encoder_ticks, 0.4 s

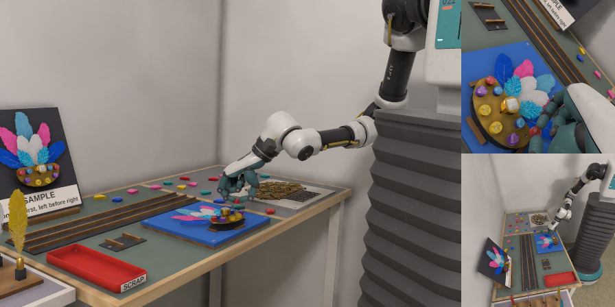R joints -26 30 115 -3 -62 54, 315 -396 58, 0 0 -100, 83 -55 0, 2, tips 18 34 106, 18 58 108, 6 44 67, -10 42 60, -22 41 54. Torso joints 452. Base. Camera 768 647 391, -38 -91 -18, -93 38 4
1753,2384,3352,2016,1348,2659,2,18,34,106,18,58,108,6,44,67,-10,42,60,-22,41,54,452,0,0,2048

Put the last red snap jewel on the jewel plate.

1754,2379,3352,2013,1349,2653,0,18,36,105,18,56,107,6,44,67,-11,42,60,-21,41,54,452,0,0,2048
